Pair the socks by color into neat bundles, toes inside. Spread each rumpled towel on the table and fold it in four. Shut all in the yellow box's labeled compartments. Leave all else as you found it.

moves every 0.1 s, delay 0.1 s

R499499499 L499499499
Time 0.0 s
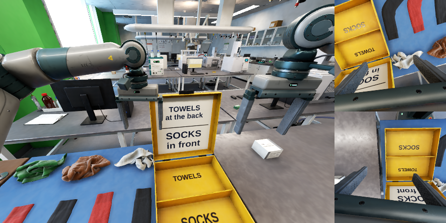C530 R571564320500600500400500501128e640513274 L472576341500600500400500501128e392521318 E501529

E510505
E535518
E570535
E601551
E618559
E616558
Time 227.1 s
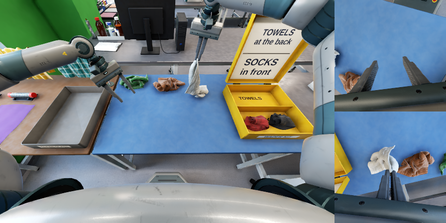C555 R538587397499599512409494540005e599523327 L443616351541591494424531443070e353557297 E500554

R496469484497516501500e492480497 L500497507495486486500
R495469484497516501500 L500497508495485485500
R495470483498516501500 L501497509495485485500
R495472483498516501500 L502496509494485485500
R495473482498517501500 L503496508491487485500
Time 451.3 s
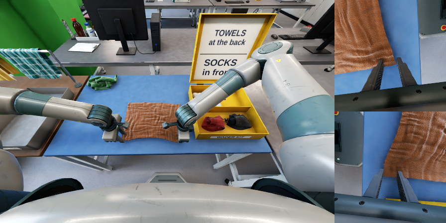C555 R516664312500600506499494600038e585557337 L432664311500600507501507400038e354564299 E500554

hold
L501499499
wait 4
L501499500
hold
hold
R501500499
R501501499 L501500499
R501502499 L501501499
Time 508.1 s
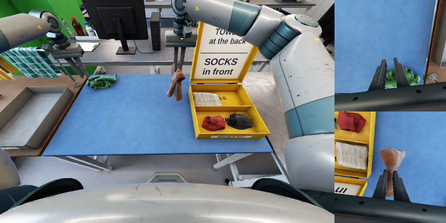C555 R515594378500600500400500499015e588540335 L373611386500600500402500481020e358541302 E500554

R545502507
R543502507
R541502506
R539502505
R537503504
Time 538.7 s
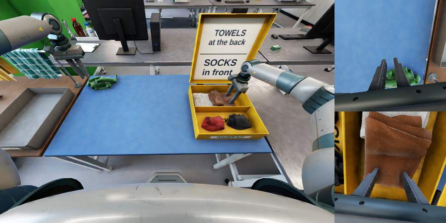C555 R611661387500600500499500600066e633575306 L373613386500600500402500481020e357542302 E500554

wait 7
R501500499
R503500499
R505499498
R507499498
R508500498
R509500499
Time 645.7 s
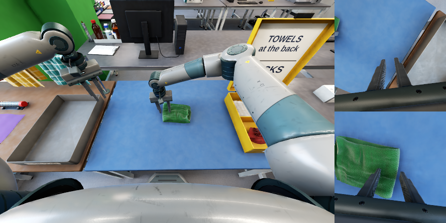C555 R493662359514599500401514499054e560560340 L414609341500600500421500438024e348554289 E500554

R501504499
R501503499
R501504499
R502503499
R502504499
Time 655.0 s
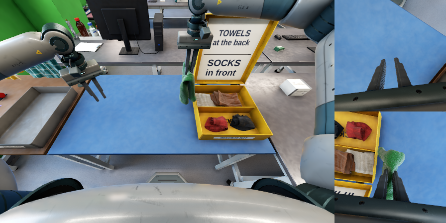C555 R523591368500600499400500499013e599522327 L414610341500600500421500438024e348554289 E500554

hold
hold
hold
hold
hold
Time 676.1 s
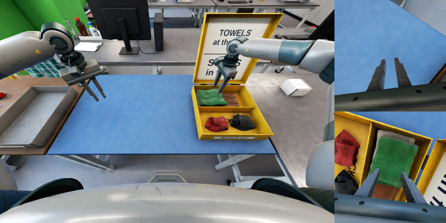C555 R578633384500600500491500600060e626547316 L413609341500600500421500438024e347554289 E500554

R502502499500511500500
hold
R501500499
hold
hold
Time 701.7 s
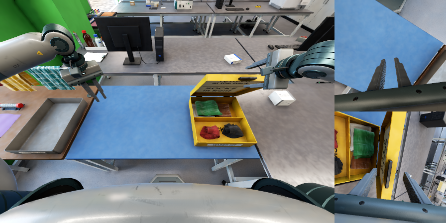C555 R594591361500572569500431572074e660546262 L413610341500600500421500438024e347554289 E500554

R503499509 B492503499
R504499511 B490503499
R505499513 B489504499
R505499514 B488505500
R505498514 B487505500
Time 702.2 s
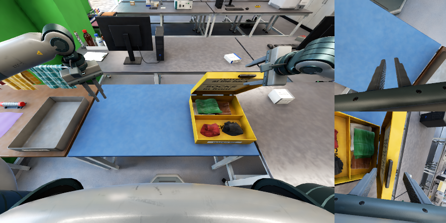C555 R596591367500572569500431572074e660546264 L413610341500600500421500438024e346554289 E500554

R504499516 B486505500
R505498517 B485505499
R506499518 B485506499
R507499519e496495511 B484506499
R507499519 B484506499
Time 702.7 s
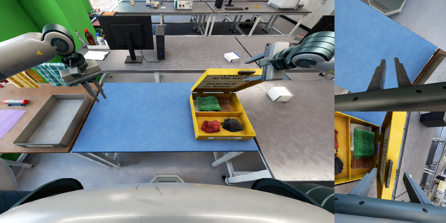C555 R598591374500572569500431572074e658545268 L413610341500600500421500438024e347554290 E500554

R507498520 B484506499
R507498520 B484506500
R507499520 B484506500
R506499520 B484506499
R507499519 B484506499
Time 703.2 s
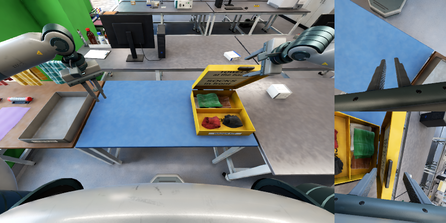C555 R601591383500572569500431572074e657544272 L413610341500600500421500438024e347554290 E500554

R507499519 B484506499
R506499518 B485506500
R505498517 B486506500
R505499516 B487505500
R505499515 B487504499
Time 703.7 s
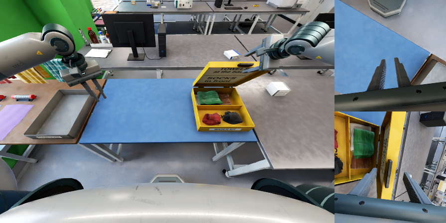C555 R604591391500572569500431572074e655544277 L413610341500600500421500438024e347554290 E500554

R505499514 B488504499
R505499512 B490504499
R504498510501499500500 B492504500
R503499509e496495507 B493503500
R502499508e496496507 B493502500
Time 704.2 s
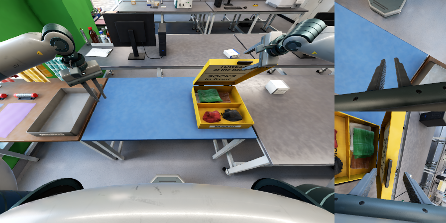C555 R605591397500572570499430572074e654543279 L413610341500600500421500438024e347554290 E500554

R502499506500500500500 B495502500
R502499503 B496501500
hold
hold
hold
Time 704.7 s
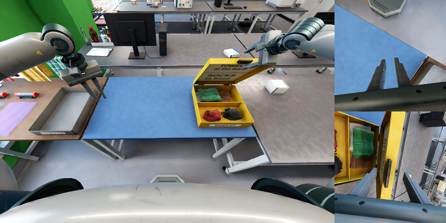C555 R606591399500572570499430572074e653542281 L413610341500600500421500438024e347554290 E500554

hold
hold
hold
R499503501
R499509504
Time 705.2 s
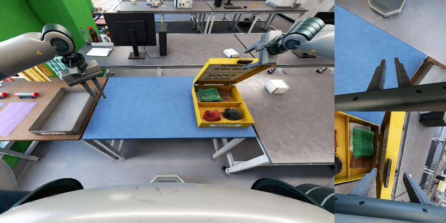C555 R606591399500572570499430572074e653542280 L413610341500600500421500438024e347554289 E500554

R498514505501500500500
R498515505
R498515503
R498516501501500500500
R498515500
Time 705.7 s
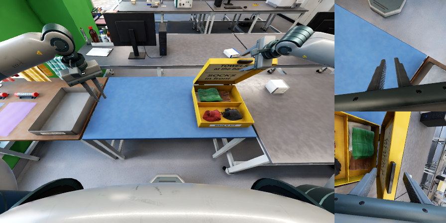C555 R606597401500571570500430571074e652545282 L413610341500600500421500438024e347554289 E500554

R499516497501500500500
R499515492501500500500
R500514485
R500513478501500500500
R500513473501500500500
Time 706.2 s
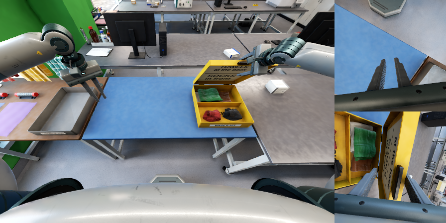C555 R605604398500570571500429570074e654548279 L413610341500600500421500438024e347554289 E500554

R500513472
R500513473501500500500
R500513476502500500500
R499513479
R499513481
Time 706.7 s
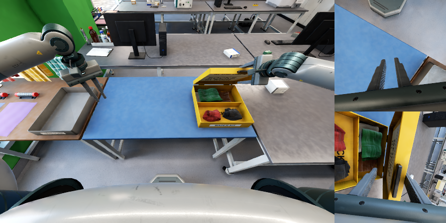C555 R605610388500569573500427569074e657552272 L413610341500600500421500438024e347554290 E500554

R499512484501500500500
R500511485501500500500
R500510486502500500500
R500509487
R499508489
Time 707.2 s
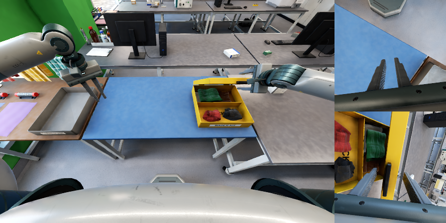C555 R605615382500567574500426567075e659554267 L413610341500600500421500438024e347554290 E500554

R499505492
hold
hold
hold
R499502496
R500505492501500500500
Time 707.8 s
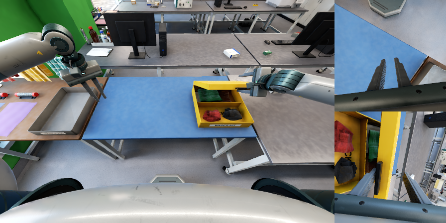C555 R605617380500567574500426567074e660555266 L413610341500600500421500438024e347554290 E500554

R500508489
R500510487
R500511487501499500500e502500495
R500512486
R500513485502500500500
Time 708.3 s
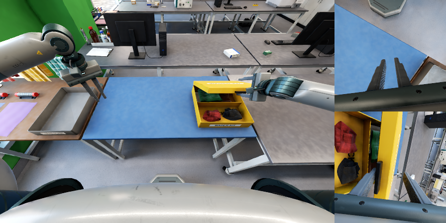C555 R606621375499566575499425566074e661556263 L413610341500600500421500438024e347554290 E500554

R499514484
R499517483502500500500
R499518483
R500519482502500501500
R500519482502500500500
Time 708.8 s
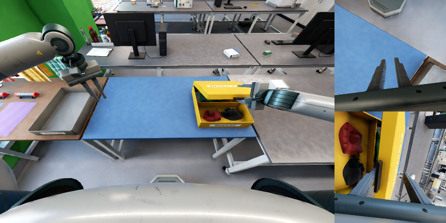C555 R605629369499564577500423564074e662558258 L413610341500600500421500438024e347554290 E500554

R499515486
R499510490
R499506494
R500505495e500507497
R499504496e500510497
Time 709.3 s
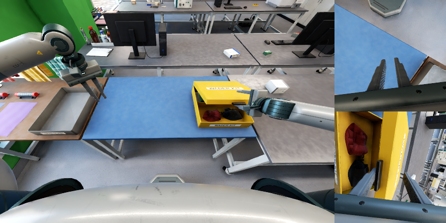C555 R605634365499563578499422563074e662560256 L413610341500600500421500438024e347554290 E500554

R498504496501500501500e500513495
R497504496e500514495
R498504496e500515494
R500504495e500514493
R501504495e500516491
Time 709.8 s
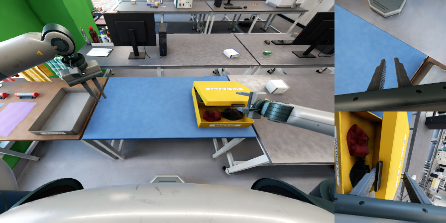C555 R605636364499562578500422562074e662566254 L413610341500600500421500438024e347555290 E500554

R500504496e499517493
R499504496501500499500e499520492
R500505496e498521492
R500505495e498523489
R500505496501500500500e497524489
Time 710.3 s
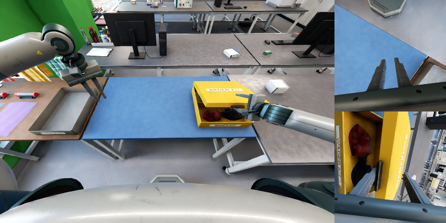C555 R605638362499562578499422562074e662573250 L413610341500600500421500438024e347554290 E500554

R499505496e497523489
R501505495e496522489
R501508494501500500500e495528485
R500512492e491539480
R500517491502500500500e487549474
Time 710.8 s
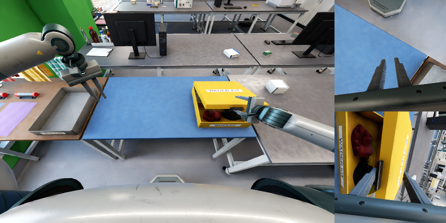C555 R605642361499561579499421561074e660583244 L413610341500600500421500438024e347554290 E500554

R501519490e483552472
R502520490e480552472
R501518491e479548474
R500517492501501500500e479544477
R500516493502501500500e479538480
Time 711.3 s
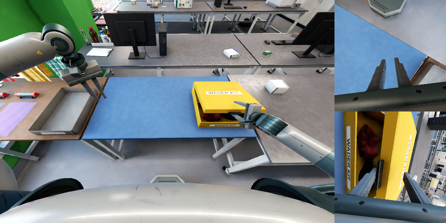C555 R605650357499560580499420560074e653603232 L413610342500600500421500438024e347555290 E500554

R500515494e480534483
R500514495e481530485
R500512496e484524489
hold
hold
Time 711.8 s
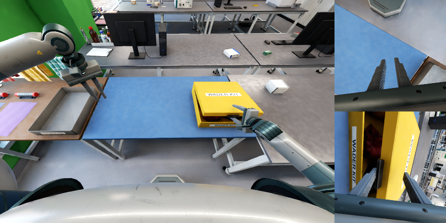C555 R606656356499559581500419559074e646614226 L413610342500600500421500438024e347554290 E500554

hold
hold
R499501498501500500500
R499503497e493509496
R500505497e490512494
R500506497e489513494
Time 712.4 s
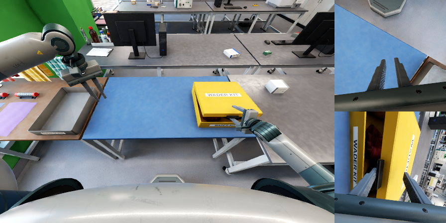C555 R606657355499558581500419558074e644617224 L413610342500600500421500438024e347555290 E500554

R500506497e490512494
R500506497e490512495
R500506497501500500500e491512495
R500506497e491511495
R500506497e491511495
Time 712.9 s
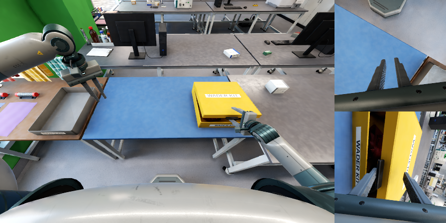C555 R606660354499558581500419558074e640621221 L413610342500600500421500438024e347555290 E500554

R500506497e490510495
R499506497e490510495
R500506497e490510496
R500506497501500499500e491510496
R500506498e491510496
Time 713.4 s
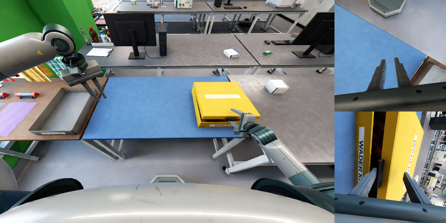C555 R606663354499558582500418558074e636626219 L413610342500600500421500438024e347555290 E500554

R500506498e491509497
R500506498
R500506498
R500506498e492507498
R499506498501500500500
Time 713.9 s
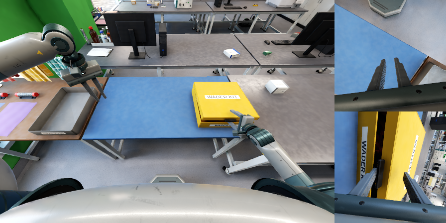C555 R606666353499557582499418557074e633628217 L413610342500600500421500438024e347555290 E500554

R500506498
R500506498
R500506499e493507499
R500507498e491509498
R500507499e491509498
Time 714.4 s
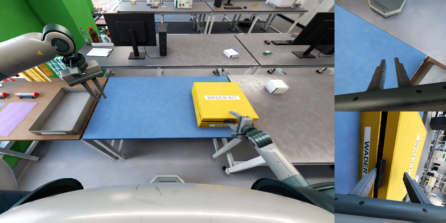C555 R606669353499556583499417556074e630631216 L413610342500600500421500438024e347555290 E500554

R500506498
R500506499
R500507498501500500500
R500507499
R500507499e491507498
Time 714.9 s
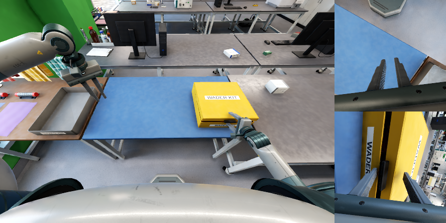C555 R606672353499556583499417556074e628633214 L413610342500600500421500438024e347555290 E500554

R500506499
R500506499
R500506499e490508499
R500507499e489509499
R500507499e487510499
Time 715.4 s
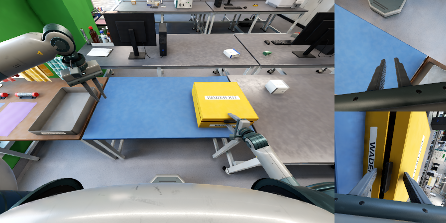C555 R606675353499555583499417555075e624636213 L413610342500600500421500438024e347555290 E500554

R500507499e489509500
R500506499e493506501
Re497503502
hold
hold
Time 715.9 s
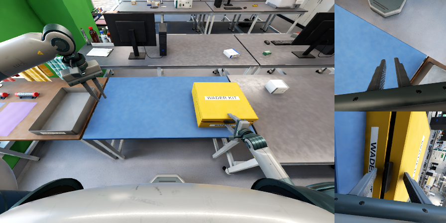C555 R606676353499554584499416554075e621638213 L413610342500600500421500438024e347555291 E500554

hold
R500505499
R500506499e493506502
R500507499e489509501
R500508499e487510501
R500508499e489508502
R500508499e489507502
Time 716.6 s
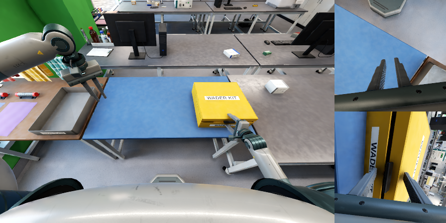C555 R606677353499554584499416554075e617641212 L413610342500600500421500438024e347555291 E500554

R500508499e489508502
R500507499e489508502
R500507499e489508503
R500507500e490507503
R500507500e489507503
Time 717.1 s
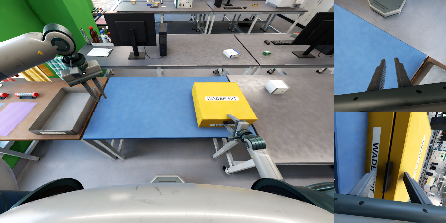C555 R606678353499554584499416554075e613644212 L413610342500600500421500438024e347555291 E500554

R500507500e490507503
R500507500e493505503
R500508500e497503503
R500508500e499502503
R500509499e500501503
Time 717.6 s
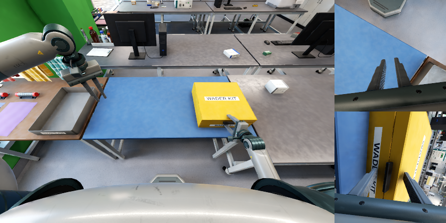C555 R606679353499554584499416554075e610645212 L413610342500600500421500438024e347555291 E500554

Re500501504
R500510499
R500511499
R500512499
hold
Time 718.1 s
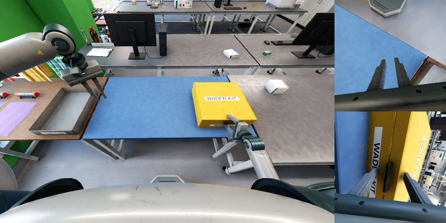C555 R606679354499553585499415553076e610645211 L414610342500600500421500438024e348555291 E500554

hold
R500509499
R500507499
R500503498
R500500498
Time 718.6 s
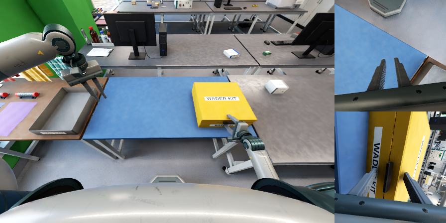C555 R606679353499553585499415553076e609645211 L413610342500600500421500438024e348555291 E500554

R500498498
R500497498
R500497498498500500500
R500497499
hold
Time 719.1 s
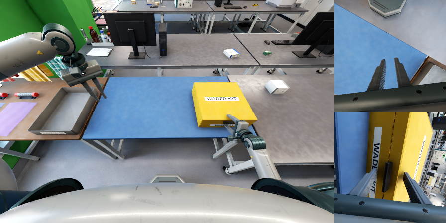C555 R606678352499556583499417556074e610645211 L413610342500600500421500438024e347554290 E500554

hold
hold
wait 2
R500497493
R500495486499500500500
R500493478498500500500
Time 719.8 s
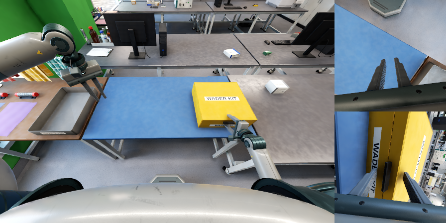C555 R606678352499556583499417556074e611644210 L413610342500600500421500438024e347555290 E500554

R500492474
R500492474498501500500
R500493477
R500495485
R501497493499500500500
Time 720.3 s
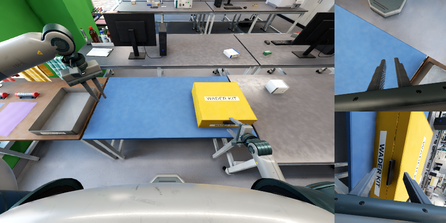C555 R606675342500558581500419558074e611642202 L413610342500600500421500438024e347555290 E500554

hold
hold
R500500499
hold
R501497496498500500540 L500499499500500500540
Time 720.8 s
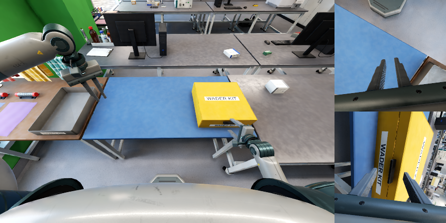C555 R606675341500559581500419559074e612641202 L413610342500600500421500438024e347555290 E500554

R504492492495500500540 L500499499500500500540
R507485488490500500536 L500499499500500500540
R510479485487500501500 L501499499500500500540
R511472486484499501500 L501499499500500500540
R511466487482499501500 L501499499500500500524
